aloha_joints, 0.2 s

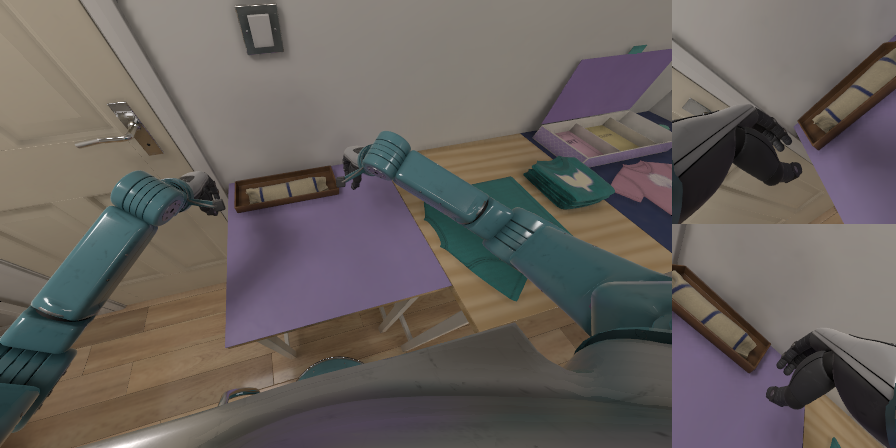R joints 49 31 -48 104 18 -76 48, 583 -167 131, 17 0 -99, 99 2 17, 30, tips 15 24 124, 21 69 125, 4 70 125. L joints 43 33 -39 107 16 -77 44, 577 201 131, 18 1 -98, -98 -2 -18, 30, tips 15 -24 124, 22 -69 126, 4 -69 126. Torso joints 304. Base. Camera 140 -17 569, 56 -13 -82, -23 -97 0
[0.745, 0.573, -0.685, 1.866, 0.279, -1.343, 0.769, 0.32, 0.015, -0.024, 0.124, 0.022, -0.069, 0.126, 0.004, -0.069, 0.126, 0.859, 0.547, -0.830, 1.810, 0.311, -1.334, 0.836, 0.32, 0.015, 0.024, 0.124, 0.021, 0.069, 0.125, 0.004, 0.070, 0.125, 0.304, 0.000, 0.000, 0.000]

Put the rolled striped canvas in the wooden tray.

done
